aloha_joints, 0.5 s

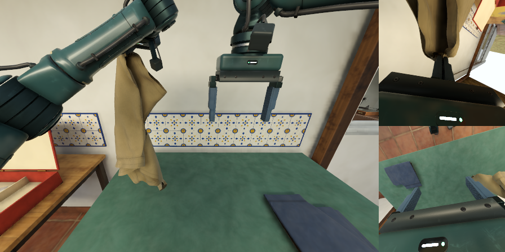R joints 152 21 -121 83 -35 98 -131, 401 -111 1332, 0 0 -100, 0 100 0, 110. L joints 115 12 -67 68 16 -115 58, 585 203 1490, 69 68 -24, -70 71 1, 3. Torso joints 454. Base. Head 0 22. Camera 122 1 1419, 93 0 -38, 0 -100 0
[2.008, 0.215, -1.166, 1.195, 0.276, -2.001, 1.013, 0.03, 2.648, 0.375, -2.110, 1.448, -0.615, 1.703, -2.284, 1.00, 0.454, 0.000, 0.000, 0.000, 0.002, 0.386]

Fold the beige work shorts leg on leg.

[2.055, 0.220, -1.256, 1.164, 0.342, -2.002, 1.073, 0.00, 2.648, 0.376, -2.110, 1.449, -0.616, 1.703, -2.284, 1.00, 0.454, 0.000, 0.000, 0.000, 0.002, 0.389]
